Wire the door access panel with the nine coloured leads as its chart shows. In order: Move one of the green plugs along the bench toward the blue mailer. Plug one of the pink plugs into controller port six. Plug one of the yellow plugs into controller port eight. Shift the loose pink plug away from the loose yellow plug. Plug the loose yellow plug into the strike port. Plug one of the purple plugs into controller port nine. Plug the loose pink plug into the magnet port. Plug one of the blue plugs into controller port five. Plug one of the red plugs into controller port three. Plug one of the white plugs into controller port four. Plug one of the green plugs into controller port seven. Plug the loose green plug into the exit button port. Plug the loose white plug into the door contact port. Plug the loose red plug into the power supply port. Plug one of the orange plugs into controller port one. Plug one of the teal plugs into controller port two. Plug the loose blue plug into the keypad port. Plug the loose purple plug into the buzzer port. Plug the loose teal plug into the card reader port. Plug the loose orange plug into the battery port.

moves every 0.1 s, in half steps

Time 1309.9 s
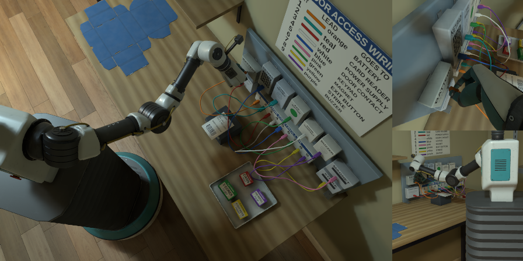C569 R535761408532581549553528420000t522536624i516556625m506545563r490543555l478542551e450739352

hold
hold
Rt499524489i505474487
hold
hold
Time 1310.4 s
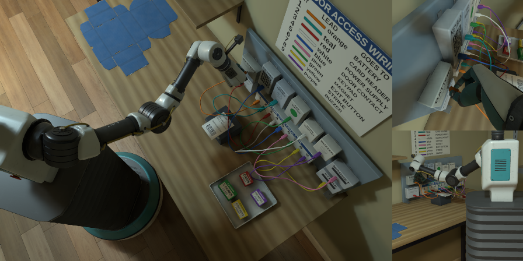C569 R535761408532581549553528420000t521535624i516556625m506545563r490543555l478542551e450739352

hold
Rt498524490
hold
hold
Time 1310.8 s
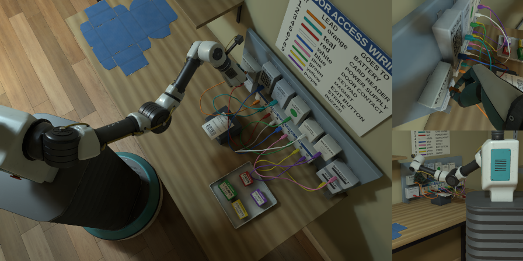C569 R536761408532581549553528420000t520535624i516557625m506545563r490543555l478542551e450739352

hold
hold
hold
hold
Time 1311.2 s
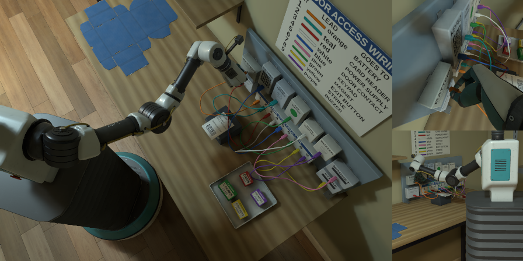C569 R536761408532581549553528420001t519535624i516557625m506545563r490543555l478542551e450739352

hold
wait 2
Rt498524490i505473486
hold
hold
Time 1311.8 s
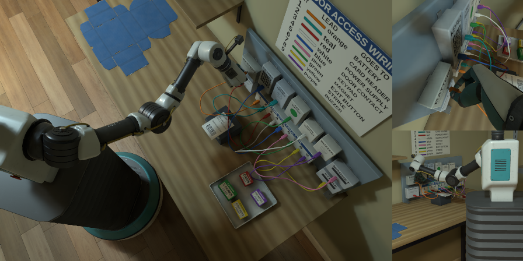C569 R536761408532581549553528420001t519535624i516556625m506545563r490543555l478542551e450739352

hold
hold
hold
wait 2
R492496497t497522491i505475488
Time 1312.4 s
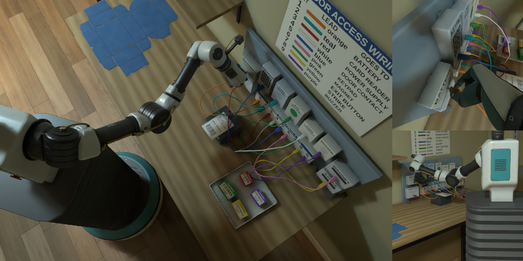C569 R536761408532581549553528420001t519535624i516556625m506545563r490543555l478542551e450739352

R487496494499500498500t496521492i504477489
R488496496492498495500t496517494i504480491
R490494497483498489500t496510497i502487495
R491494499476498483500t498507498i502490497
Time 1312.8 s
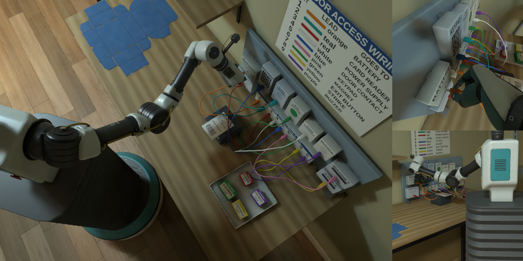C569 R534761407535583543555519419002t514533624i516556625m506545563r490543555l478542551e449741352

R492494501473498480500i502491497
R492494501472496483500t501509498
R494494500477496485500
R495496498486498491500
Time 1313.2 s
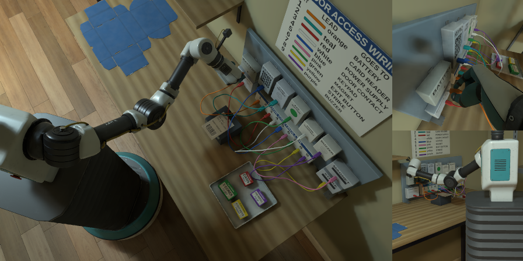C569 R534761407544585530558498418003t514533625i517556625m506545563r490543555l478542551e445742356

hold
hold
R497494499
hold
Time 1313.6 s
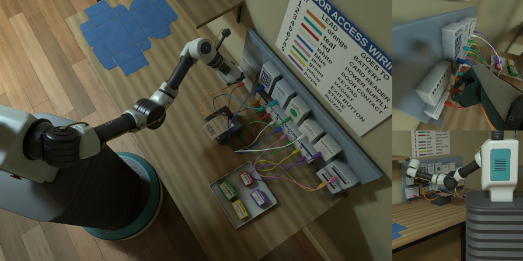C569 R534761407545585528558497418003t515533625i517556625m506545563r490543555l478542551e444742357

Rt502512496i501489496
Rt502513496
Rt502515495i501487495
hold
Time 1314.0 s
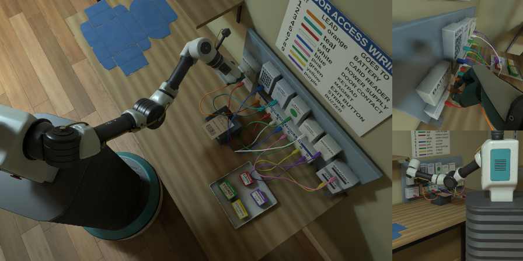C569 R534761407545585528558497418002t515533624i516556625m506545563r490543555l478542551e444742357

hold
hold
R499496498506512500500
R501496497513524499500
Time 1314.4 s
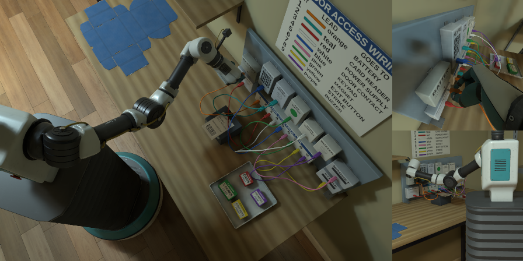C569 R534761407546584528553499415002t515533624i516556625m506545563r490543555l478542551e444741357

R502496499513524499500
R502494499509516501500
R503494501
R505494502
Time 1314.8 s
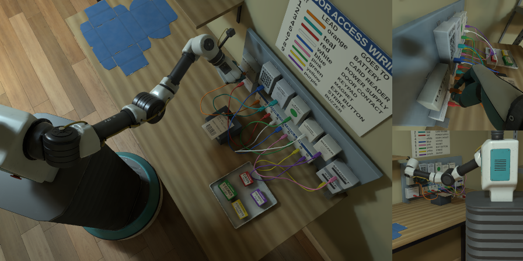C569 R535761408548583528545504411002t515533624i516556625m506545563r490543555l478542551e444737361

R506496504500502500500
R504496505503504501500
R504496505503506501500
R505496507503506501500t503516495i503484494
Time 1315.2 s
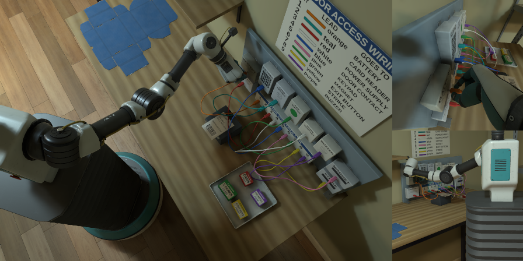C569 R536761408549583527542505409002t514534624i516557625m506545563r490543555l478542551e445734363

R503496507503502501500t504519494i503481493
Rt505521493i504478491
Rt506523491i505475488
Rt506525490i506472486
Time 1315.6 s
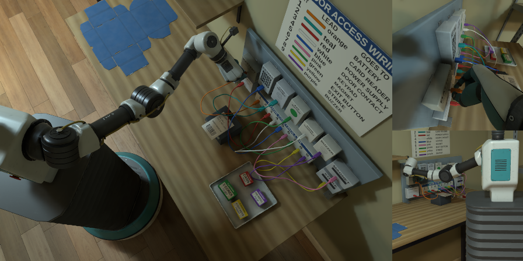C569 R536761409548583528541506409001t514535624i516557626m506545563r490543555l478542551e445732364

Rt506526489i506471485
R503498503t508537480i509462476r500500501
R505498507502502499500t509541476i510458472
R505498509t509542476i510457471
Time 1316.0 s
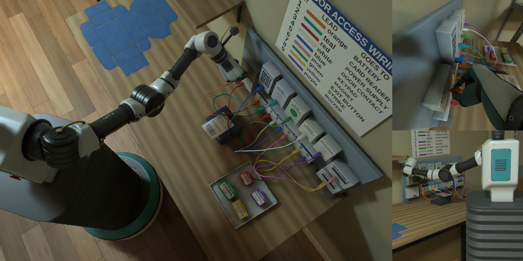C569 R537761409548583528540507409000t513537623i516558626m506545563r490543556l478542551e445731365

R506498510503504501500t510541476i510456470
R506500510503504501500t510539477i511455469r500500499
R507498512504504500500t511537478i511453468
hold
